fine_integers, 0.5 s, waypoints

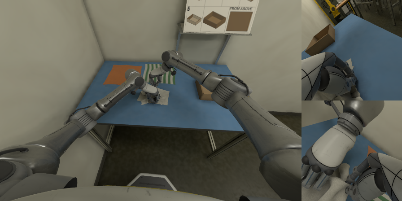R 721 27 874, -2 0 -100, 0 100 0, 0, tips 18 47 132, 27 59 137, 6 43 131, -11 51 132. L 623 42 816, 0 0 -100, -9 100 0, 0, tips 22 -67 126, 25 -73 135, 7 -63 132, -12 -69 131. Base. Head 5 50. Camera 134 7 1415, 64 6 -77, 9 -100 0
72142,2709,87414,71,-31210,29,0,1817,4740,13243,2652,5945,13650,577,4336,13093,-1110,5133,13154,62286,4231,81611,-1443,31335,-21,0,2194,-6706,12636,2545,-7272,13487,657,-6267,13172,-1151,-6852,13119,0,0,0,864,8713

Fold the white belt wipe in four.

72294,2758,86593,70,-31209,32,0,2215,7902,11503,2021,3537,12485,520,4005,12890,-1109,5151,13163,62208,4249,81728,-1430,31339,24,0,1693,-4501,13239,2455,-6965,13386,657,-7265,13471,-1149,-7571,13120,3,-4,-3,865,8707
